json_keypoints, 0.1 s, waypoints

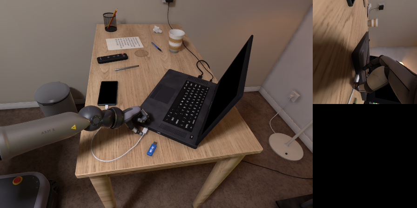R 757 10 24, 60 -19 -77, 57 78 25, 28, tips 12 9 104, 11 63 106, 5 36 62, -8 33 56. Camera 698 -376 522, 17 69 -71, 98 -17 7
{"arm": {"points": [684.7, 32.8, 116.5, 743.6, -8.5, 17.5, 770.7, 29.0, 29.6], "thumb": [12.2, 9.5, 104.4], "index": [11.3, 63.2, 105.6], "middle": [5.3, 36.5, 62.2], "ring": [-8.2, 33.4, 55.7]}}

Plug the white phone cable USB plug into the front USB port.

{"arm": {"points": [685.3, 34.6, 105.0, 750.5, 3.9, 8.5, 761.8, 19.7, 13.2], "thumb": [15.6, 43.1, 95.4], "index": [17.3, 32.3, 94.0], "middle": [5.3, 36.5, 59.1], "ring": [-8.2, 34.0, 53.2]}}
